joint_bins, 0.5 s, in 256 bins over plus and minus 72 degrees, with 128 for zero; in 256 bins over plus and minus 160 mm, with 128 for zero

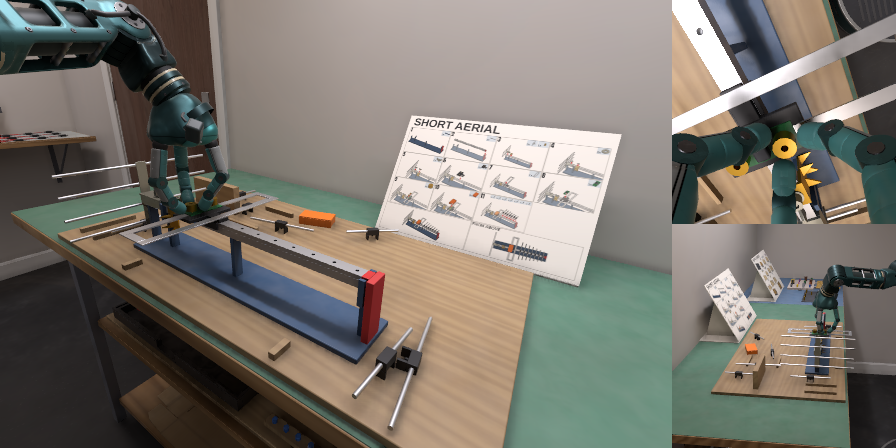R joints -22 26 72 -38 -87 -107, 533 106 137, -1 -1 -100, -60 80 0, 23, tips 0 -20 152, 17 10 153, -17 10 152. Torso joints 827. Base. Camera 244 -362 315, 78 50 -38, 56 -83 5

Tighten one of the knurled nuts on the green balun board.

129 123 148 135 132 99 22 128 132 128 123 125 128 131 126 128 128 128 128 128
